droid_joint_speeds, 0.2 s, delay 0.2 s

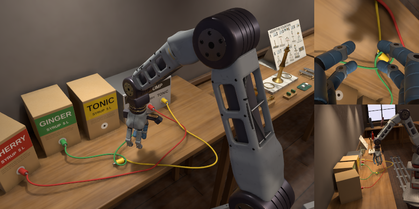R joints 63 19 117 1 41 -121, 508 -426 982, 4 -5 -100, 54 84 -2, 33, tips 18 -24 146, 18 24 147, -18 25 146, -18 -24 147. Torso joints 405. Base. Camera 659 304 1682, -24 -77 -58, -95 30 0

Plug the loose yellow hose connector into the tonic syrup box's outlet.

[-0.06, -0.01, 0.02, 0.00, -0.01, 0.02, 0.74, 0.000, 0.000, 0.000, 0.000, 0.000, 0.000, 0.000, 0.000, 0.000, 0.000, 0.000, 0.000, 0.000, 0.000, 0.000, 0.00]
